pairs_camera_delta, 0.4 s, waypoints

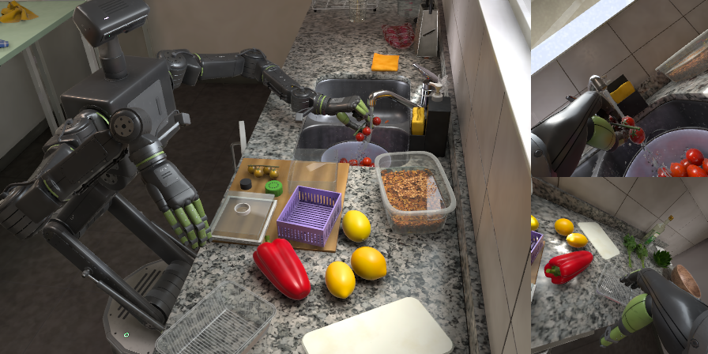R -153 94 1059, 9 81 58, 68 38 -63, 96, tips 15 -12 123, 21 106 124, 4 106 125, -13 107 122, -28 104 102. L 303 -147 1598, 73 68 9, -53 48 70, 5, tips 15 -32 124, 16 -59 125, 7 -44 66, -10 -42 58, -21 -41 52. Base. Camera 859, -8 -81 -58

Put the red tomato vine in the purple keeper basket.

R: position x=+0 y=+0 z=+0 | L: position x=-30 y=-23 z=+2 rotation rx=+0.4 ry=+0.0 rz=+0.9 grip=-5 thumb thumb_x=+1 thumb_y=-7 thumb_z=-2 index index_x=+1 index_y=+7 index_z=-2 middle middle_x=+0 middle_y=+0 middle_z=+0 ring ring_x=+0 ring_y=+0 ring_z=+0 little little_x=+0 little_y=+0 little_z=+0 | base forward=+0 left=+0 turn_left=+0.0
